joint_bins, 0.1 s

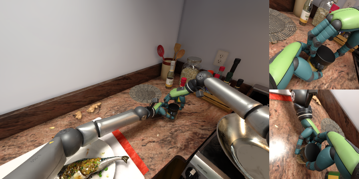R joints 78 28 -73 54 105 -71 -57, 679 -147 998, -1 0 -100, 23 97 0, 57, tips 14 9 125, 24 81 126, 6 81 126, -10 40 66, -21 39 59. L joints 61 12 -77 64 60 -15 74, 679 -142 946, -1 -88 -47, -100 0 1, 54, tips 15 -11 125, 24 -79 126, 6 -79 126, -10 -43 55, -22 -42 50. Camera 138 11 1470, 82 10 -56, 12 -99 0

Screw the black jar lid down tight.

129 133 124 140 120 139 152 108 129 142 125 127 122 127 128 122 127 128 128 126 128 129 127 128 128 128 128 128 128 128 104 128 128 128 128 128 128 128 128 128 128 128 128 128 128 128
